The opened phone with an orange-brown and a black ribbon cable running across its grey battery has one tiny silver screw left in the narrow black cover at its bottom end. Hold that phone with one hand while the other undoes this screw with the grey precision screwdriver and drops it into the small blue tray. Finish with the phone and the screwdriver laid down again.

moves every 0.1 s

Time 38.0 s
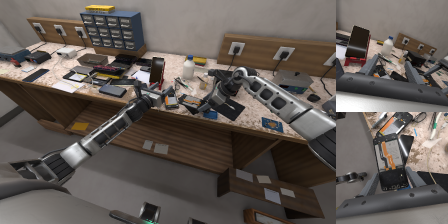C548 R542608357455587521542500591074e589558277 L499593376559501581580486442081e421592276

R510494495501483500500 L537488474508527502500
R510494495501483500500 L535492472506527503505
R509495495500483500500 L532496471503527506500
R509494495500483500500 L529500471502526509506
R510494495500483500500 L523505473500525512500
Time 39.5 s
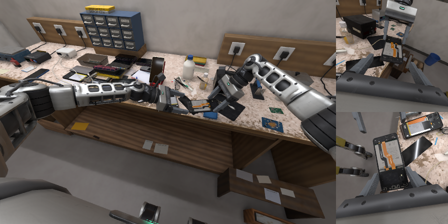C548 R551603353450587496491500600074e583550283 L521599350592538507508500400098e413555308

L507502499500500500497
L514505500500500500496
L517506501
L516506501500499500500
L515505500
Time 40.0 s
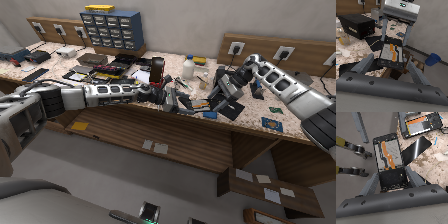C548 R551603353450587496491500600074e583550283 L528601351592538507508500400094e419557310

L513504500
L511503501
L509502501500500499497
hold
hold
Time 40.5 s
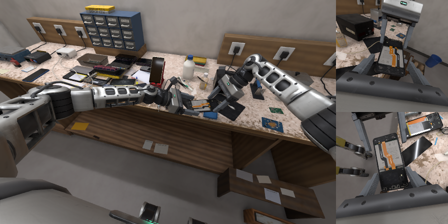C548 R551603353450587496491500600074e583550283 L533603351593537507508500400091e423559311

hold
L500500500500500500460
L500500500500500500460
L500500500500500500490
L500500500500500500490
L500500500500500500490
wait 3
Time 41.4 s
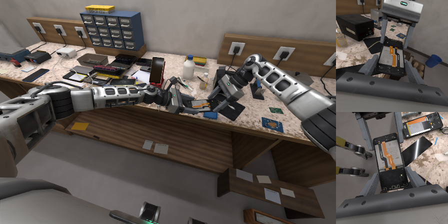C548 R551603353450587496491500600074e583550283 L533602351593537508508500400074e423559311

hold
R499500500500500500524
hold
R500500500
hold
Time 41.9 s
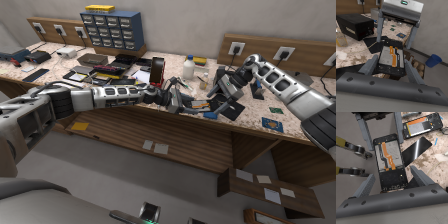C548 R551603353450587496491500600098e583550283 L533603351593537508508500400074e423559311

L501499500500500500500
hold
R501496500 L500499500
R502488500
R504478500 L493499502500497500500
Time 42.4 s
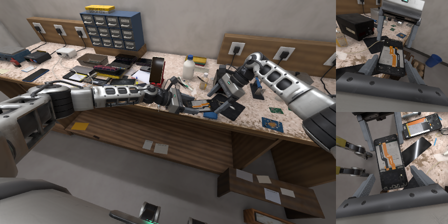C548 R551601353450587496491500600098e584549283 L533603351592537508508500400074e424558311

R505471499499501500500 L483500506500491500500
R500472495497506502496 L471501510500485500500
R492480489493513505500 L461502513500481499500
R487488484489517507492 L455501515500479499500
R485493483488519507500 L453502515500478500500
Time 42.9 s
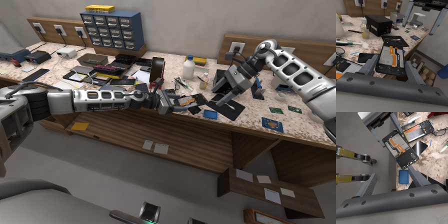C548 R549589349445583496508509599086e591548280 L516603357586537534536500407074e410555306

R484494483489520507492e516517484 L453502515500478500500
R484495483488520507500 L454502516500478500500
R484495484488520508492 L454504516501478500500
R484495484488520508500 L454504517501477500500
R485495484488520507492 L455506516500477500500
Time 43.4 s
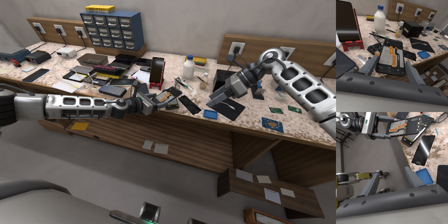C548 R541586340434575502540533585070e599556271 L490605365564537567572500431074e399551299

R485494484488520507500 L455507516500478500500
R485495484489520507492 L455508516500478500500
R485495484489520507500 L454508517501477500500
R485495484488520508492 L455509517501478500500
R485495485488520508500 L456508518500478500500
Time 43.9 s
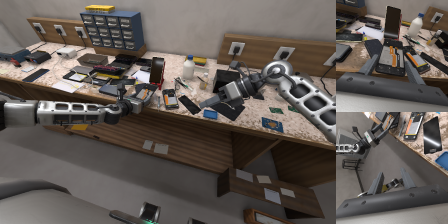C548 R532583331427567514562556556046e606561261 L466610375531537587594500466074e395552295

R486495485488520507492 L463508522500481500500
R486495484488519507500 L477509526500487500500
R486496485488519507492 L489509529500493500500
R486496485488520507500 L498507530
R487495486489518507495 L501508526
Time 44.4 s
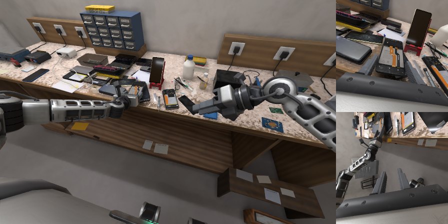C548 R524580323426562527567572517030e610564254 L454615389512538592599500487074e401556299

R490496488491515506500 L502509520501500500500
R493498492494510504500 L502509513
L501509505
L500506500
R500500500500500500500
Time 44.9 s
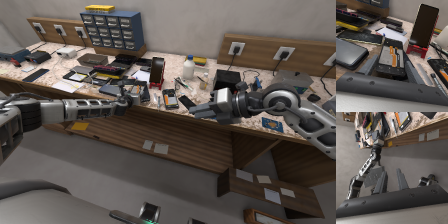C548 R521579319427560533564577500025e611565251 L455620395511537592599500487074e406560301

hold
hold
hold
L500502500
L500503500
L501503500
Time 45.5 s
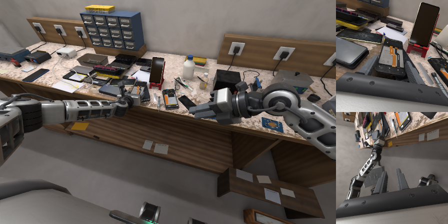C548 R521579319427560533564577500025e611565251 L455620395512537592599500487074e406560301

hold
hold
hold
L499500500
L499501500
hold
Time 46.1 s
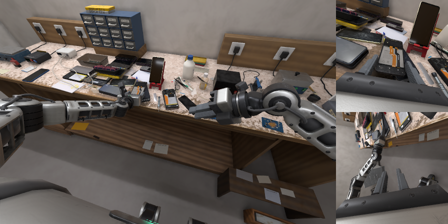C548 R521579319427560533564577500025e611565251 L455621395512537592599500487074e407561301

hold
hold
L500502500
hold
L500503500
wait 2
R500500501 L500500500500500500500
hold
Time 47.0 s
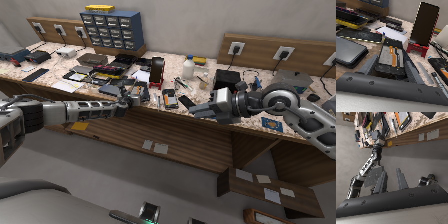C548 R521579319427560533564577500025e611565252 L455621395512537592599500487074e407561301

hold
hold
L500501500500500500520
hold
hold
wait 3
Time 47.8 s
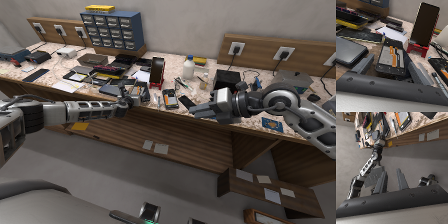C548 R521579319427560533564577500025e611565252 L455621395512536592599500487094e407561301

L500499499
L500496497499500501500
L499491494
L501484491499500501500
L505480488496499501466
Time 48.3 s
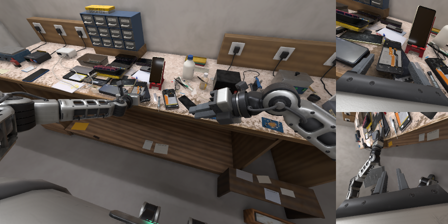C548 R521579319427560533564577500025e611565252 L455616392511539592599501488093e404558300

L514478483490498500500
L522480479484496500500
L528485477480496501500
L533491477478496501500
L535499478477496501500
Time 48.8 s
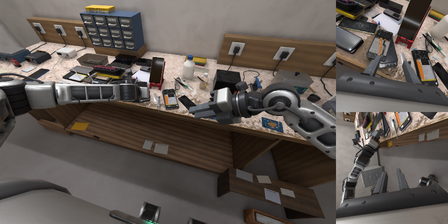C548 R521579319427560533564577500025e611565252 L469608380505566575600499495060e405549305

L537506480477496501466
L538511482477495501500
L537514484478496501485
L531516489482497501500
L521518495487497500500
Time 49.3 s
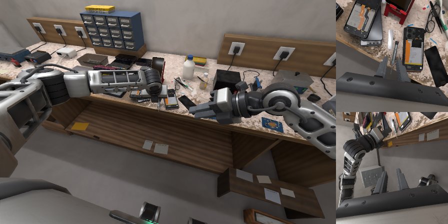C548 R521579319427560533564577500025e610565252 L487615372499589545600501502024e424549315

L509517501
L502512504499500500500
L500506502
L500501501500500500500
hold
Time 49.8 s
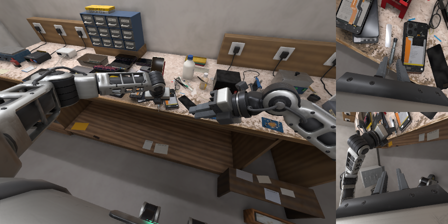C548 R521579319427560533564577500025e610565252 L489619373498591542600501502024e429551316

hold
hold
L499505501
L498509502501500499500
L499510501e501501500
L499509501
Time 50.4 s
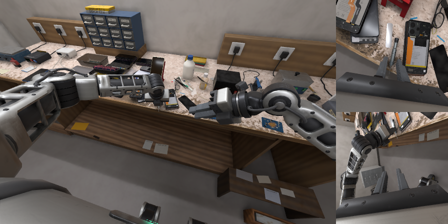C548 R521579319427560533564577500025e611565252 L488623374499591542600500502024e429552316

L500507501
L500507501
hold
hold
L500500500500500500476
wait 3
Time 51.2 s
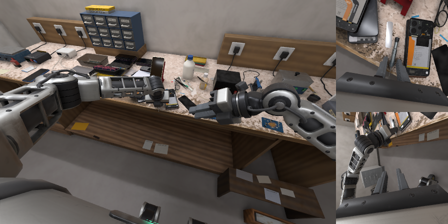C548 R521579319427560533564577500025e611565252 L488625374499591542600500502024e430553316

hold
hold
hold
hold
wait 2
L500493500
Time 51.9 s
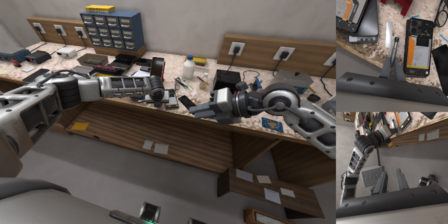C548 R521579319427560533564577500025e611565252 L488625374499591542600500502011e430553316

L500487500
L500484500
L500485500
L500484500
L500485500
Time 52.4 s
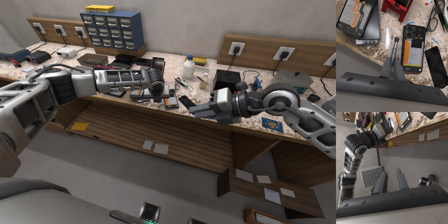C548 R521579319427560533564577500025e611565252 L488616374499591542600500502011e428549316

L500491500
hold
hold
L505501505505502495500
L511500510510505490500
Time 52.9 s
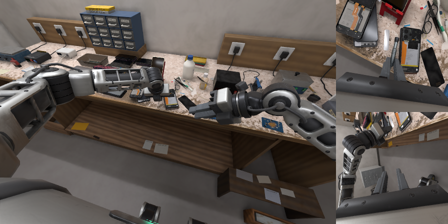C548 R521579319427560533564577500025e610565252 L490615376504588547600495500011e426549316

L514498512514507486500
L517495513517509483500
L517490512518510482500
L516485509519511483500
L515479504519513484500
